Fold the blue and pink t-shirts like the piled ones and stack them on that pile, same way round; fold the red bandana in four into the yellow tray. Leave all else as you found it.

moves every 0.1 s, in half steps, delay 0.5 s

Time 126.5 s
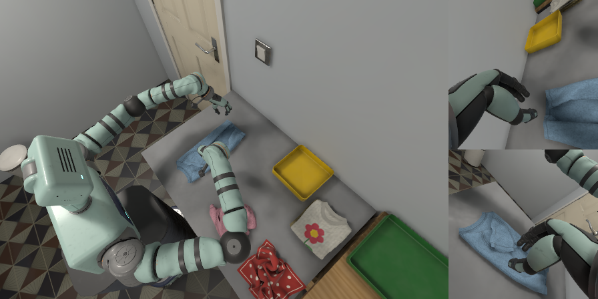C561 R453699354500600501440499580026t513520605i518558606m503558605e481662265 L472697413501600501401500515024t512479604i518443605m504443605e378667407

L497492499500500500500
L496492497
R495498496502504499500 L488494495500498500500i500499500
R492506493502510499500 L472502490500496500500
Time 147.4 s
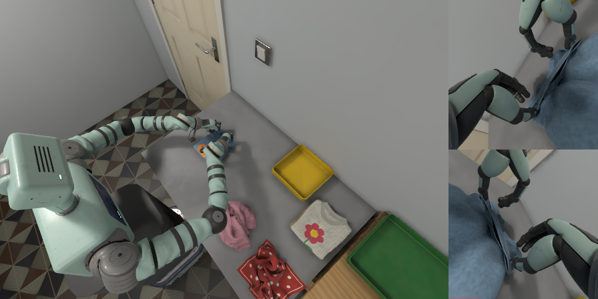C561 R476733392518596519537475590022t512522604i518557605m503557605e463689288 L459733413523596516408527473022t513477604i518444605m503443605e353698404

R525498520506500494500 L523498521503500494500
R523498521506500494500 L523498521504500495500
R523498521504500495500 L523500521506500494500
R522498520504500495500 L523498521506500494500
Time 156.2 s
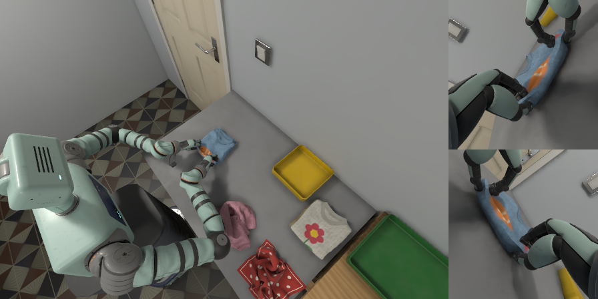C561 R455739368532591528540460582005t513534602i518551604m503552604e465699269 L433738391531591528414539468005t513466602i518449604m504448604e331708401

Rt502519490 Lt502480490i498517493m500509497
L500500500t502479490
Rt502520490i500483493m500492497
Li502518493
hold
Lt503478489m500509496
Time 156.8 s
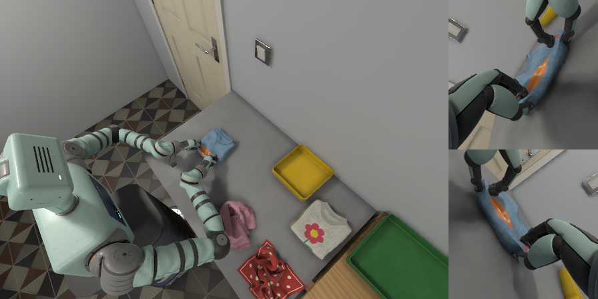C561 R455739368532591528540460582004t514535602i517551604m504552604e465699269 L433739391531591528414539468004t514466602i518450605m504449605e331708401

Rt502521490 Lm500510496
Lt501476489i492514494
R500494500502500499500 L499494498t501475488
R501482502 L500482500i493515493
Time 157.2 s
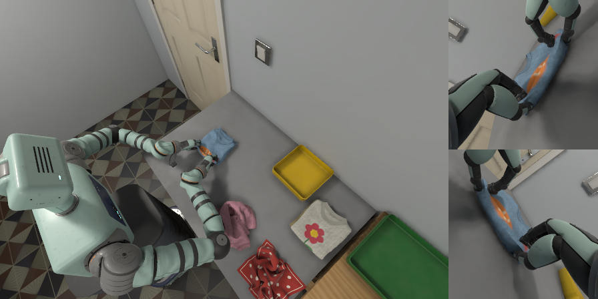C561 R455739368532591528540460582004t514535602i519551605m504552604e465699269 L433739391531591528414539468004t515466603i521451605m504450605e331708401

R503470501m500491496 L504470503502500499500i496518492m501510495
R504462503501500497500 L505462504503500496500
R505458504503500496500e511478508 L505458504
R507454505 L506456506502500499500t502475488
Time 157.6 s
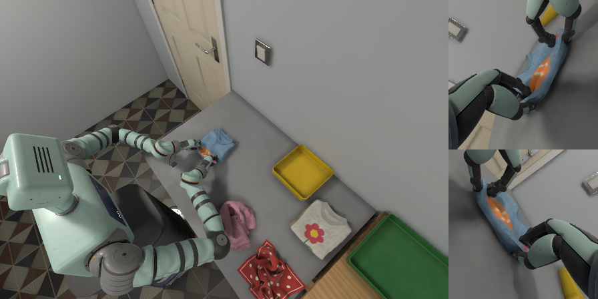C561 R455739368532590529540460582004t514535603i519551605m504552605e465699269 L433739391531591528414539468004t515467603i522452605m503450605e331708401

R508454507501500497500i497483493 L508454507503500498500
R509452509503500496500 L511450508503500496500i494516492e518480515
R513450511 L513450511503500496500e519476517
R518448515503500498500i500482493 L519448517503500496500
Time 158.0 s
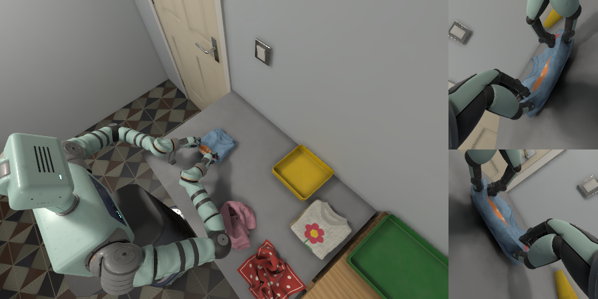C561 R457732369533590530540458582003t514535603i519551605m503551605e467696270 L435731392532590529414541468003t515467604i522453605m504450605e332706403

R521448518504500495500 L522448520504500495500i494517492
R523448521504500495500e510466515 L523448521
R524446523t504522489 L524446523503500498500
R527446524503500496500 L527446524504500495500m500511495
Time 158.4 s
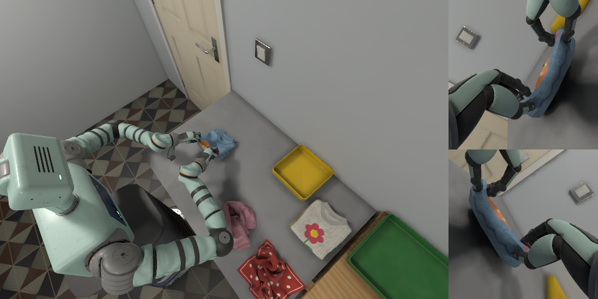C561 R459722371535589531539456581003t513535603i516551605m503551604e469692271 L437722395534589531415543469003t515467604i522453605m504450605e335702406

R526446522504500495500 L526446522504500495500
R524446519504500495500 L522446520504500495500
R521444518 L520446519
R519444517503500498500e506464515 L520444519503500496500e523466512
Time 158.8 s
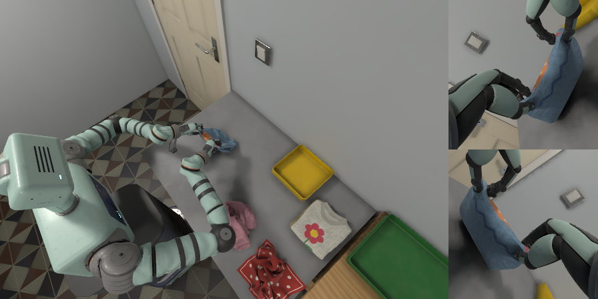C561 R464712375537587533538454580003t512535603i514550605m503551604e471687274 L442712399536588533416545470003t515467604i522453605m504450605e339698408

R516446516505500497500e505466513 L519446517504500495500
R517448514504500495500 L517448514
R516450512503500496500 L514450513503500496500
R514452513503500498500 L513454511503500496500
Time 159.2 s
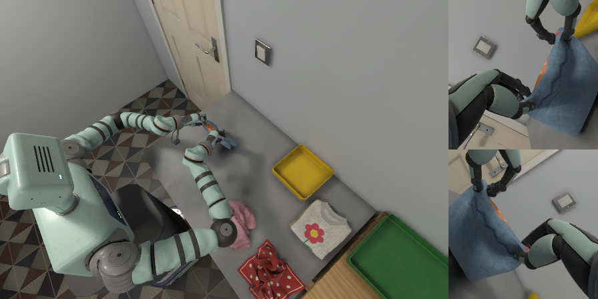C561 R470701380539585535536451579003t512535603i514550605m503551604e472680277 L448701404538586535417548471003t515467604i522453605m505450606e344693410

R511456512503500498500 L513456511503500498500
R511460508503500496500 L512458509503500498500
R510464506 L509462509503500496500
R508466507 L507468505
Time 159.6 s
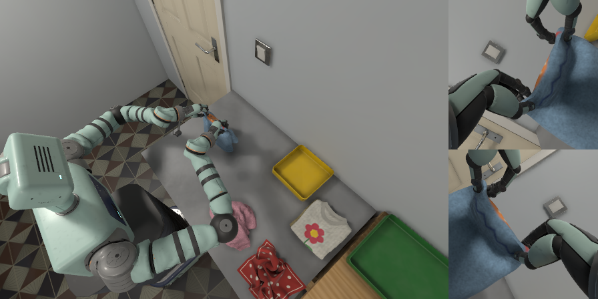C561 R474690384541584537535448578003t512535603i514550605m503551604e473673279 L452690408540584536419551472003t515467604i522453605m505450606e348686412

R505474504502502499500 L505474504
L501486502502500499500
R499494498502500499500
hold
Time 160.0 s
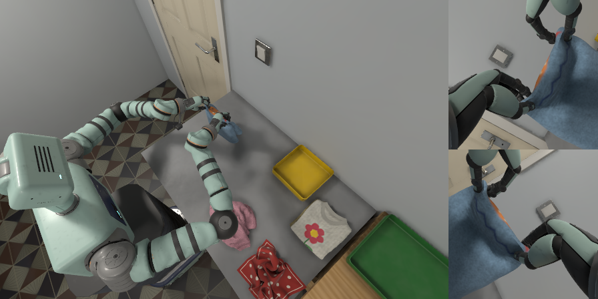C561 R477681387542582538534446577003t512535603i514550605m503551604e474668281 L455681411541583538419553473003t515467604i522453605m505450606e352681413

hold
hold
hold
R498498497
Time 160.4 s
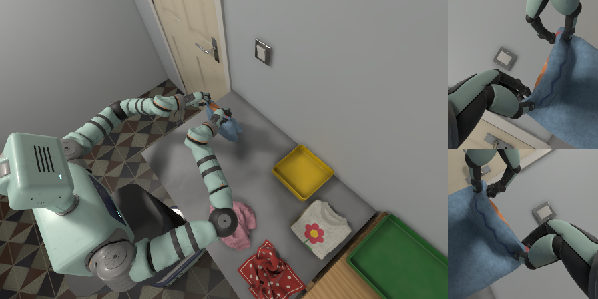C561 R478677388543582539534446577003t512535603i514550605m503551604e473666283 L457677412542582539420554473003t515467604i522453605m505450606e353679413

L498496497
R498496497
hold
hold
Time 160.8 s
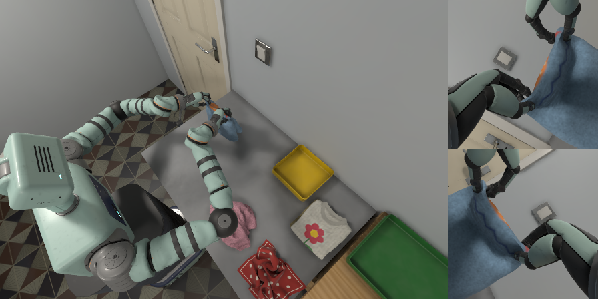C561 R478677388543581539534445577003t512535603i514550605m503551604e473666283 L457677412542582539420554473003t515467604i522453605m505450606e353679413

hold
hold
hold
hold
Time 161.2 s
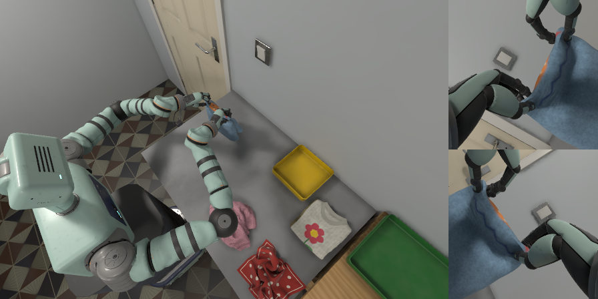C561 R478677388543581539534445577003t512535603i514550605m503551604e474666282 L456677412542582539420554473003t515467604i522453605m505450606e353679413

hold
hold
hold
hold
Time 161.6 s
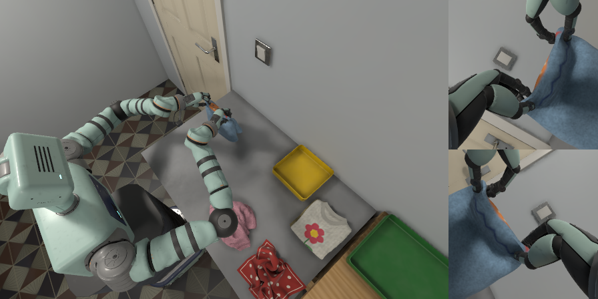C561 R478677388543581539534445577003t512535603i514550605m503551604e474666282 L456677412542582539420554473003t515467604i522453605m505450606e353679413

hold
hold
hold
hold
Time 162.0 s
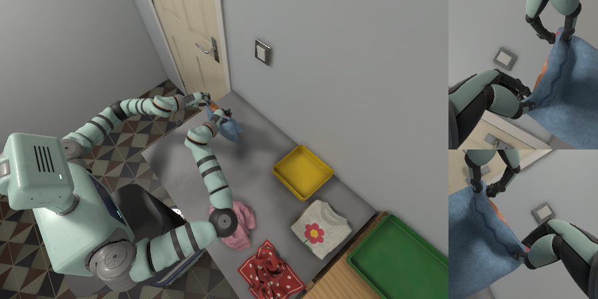C561 R478677388543581539534445577003t512535603i514550605m503551604e474666282 L456677412542582539420554473003t515467604i522453605m505450606e353679413

hold
hold
hold
B500499500
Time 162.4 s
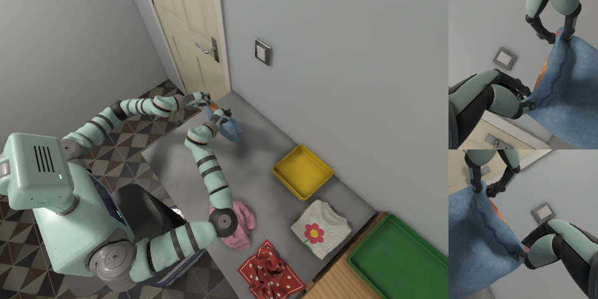C561 R478677388543581539534445577003t512535603i514550605m503551604e474666282 L456677412542582539420554473003t515467604i522453605m505450606e353679413

B500494500
B500486500
R502496492500500500500 B499478500
B499470499
B499462499
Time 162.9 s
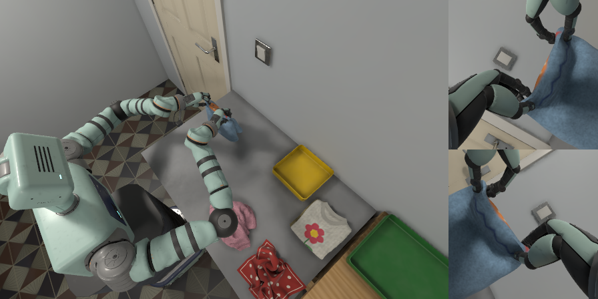C561 R478677388543581539534445577003t512535603i514550605m503551604e474666282 L456677412542582539420554473003t515467604i522453605m505450606e353679413

B499456499
B498450499
B498444499
B498440499
